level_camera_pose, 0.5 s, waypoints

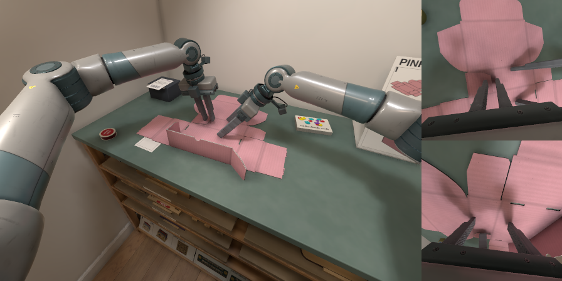R 58 404 560, -54 81 23, -39 0 -92, 94. L -8 396 612, 26 96 8, 90 -21 -39, 22. Base. Head 12 40. Camera 423, 0 65 76, 100 0 0
R515601390446581523461500408094 L498599403526596508590479461022 B500500500 E500500

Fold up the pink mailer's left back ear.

R514604390447582522462500408095 L495592405526596507590479461022
